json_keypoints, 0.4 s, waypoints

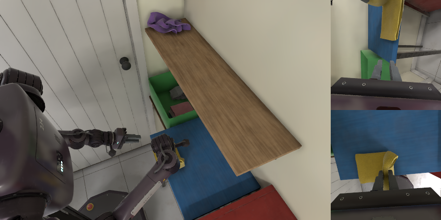R 474 14 897, 19 7 -98, -4 -100 -7, 12. L 366 198 871, 87 -9 -49, -50 0 -87, 19. Base. Camera 335 -364 1800, 20 58 -79, 93 -38 -5
{"right": {"points": [451.2, 6.6, 1015.0, 474.6, 30.3, 898.6, 473.4, -1.4, 896.3]}, "left": {"points": [261.8, 208.9, 930.4, 356.1, 198.5, 854.4, 375.2, 198.4, 887.8]}, "base": [0.0, 0.0, 0.000]}

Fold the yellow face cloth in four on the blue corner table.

{"right": {"points": [451.7, 62.5, 995.4, 476.4, 80.7, 878.6, 475.4, 54.6, 877.3]}, "left": {"points": [261.8, 208.8, 930.3, 356.0, 198.5, 854.3, 375.1, 198.3, 887.8]}, "base": [0.0, 0.0, 0.001]}
